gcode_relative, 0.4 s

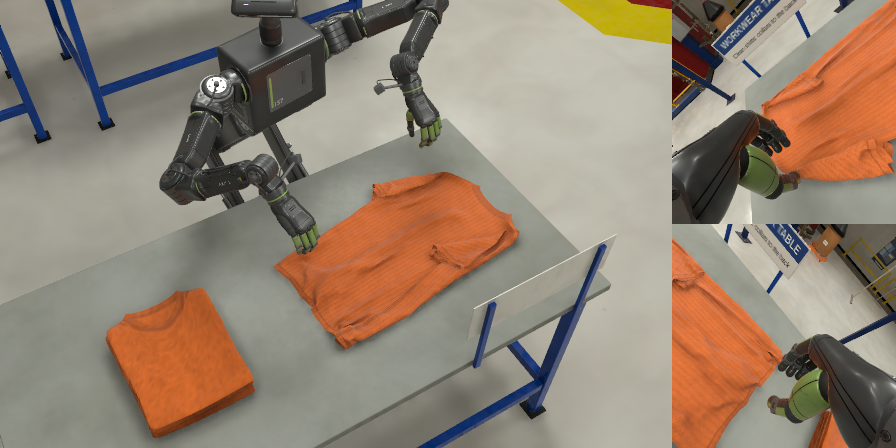R 561 -315 227, 1 1 -100, 98 17 1, 36, tips 15 21 125, 21 72 125, 4 72 126, -12 73 122, -28 75 109. L 456 193 192, -1 0 -100, -100 9 1, 36, tips 15 -21 125, 21 -72 125, 4 -72 125, -12 -73 122, -28 -75 109. Base. Camera 1554 -1000 1721, -50 40 -77, 64 77 -1

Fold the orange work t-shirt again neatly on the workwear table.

T1 G91 G1 X-1.5 Y0.4 Z0.9 A0.0 B0.0 C0.0 S36.2
T2 G91 G1 X-1.5 Y0.4 Z0.6 A0.0 B0.0 C0.0 S36.0
M100 (base) -49.2 17.8 -8.6
